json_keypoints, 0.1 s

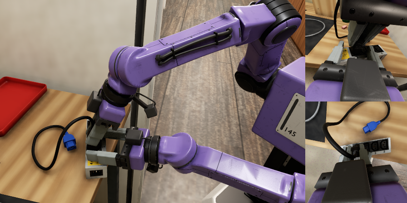R 615 -348 87, 36 -21 -91, -52 -85 -1, 21. L 607 -341 60, 60 -79 -14, -79 -61 1, 68. Camera 828 43 536, -57 -55 -61, -74 66 9
{"right": {"points": [571.8, -323.1, 195.9, 625.6, -331.0, 86.9, 604.1, -366.0, 86.6]}, "left": {"points": [534.6, -246.8, 76.7, 572.1, -367.8, 59.9, 641.6, -314.3, 59.4]}}

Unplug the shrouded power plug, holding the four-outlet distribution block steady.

{"right": {"points": [574.2, -323.8, 200.1, 621.5, -340.7, 90.7, 611.0, -357.7, 90.6]}, "left": {"points": [534.9, -247.5, 68.6, 571.3, -368.2, 47.8, 641.4, -315.1, 47.9]}}
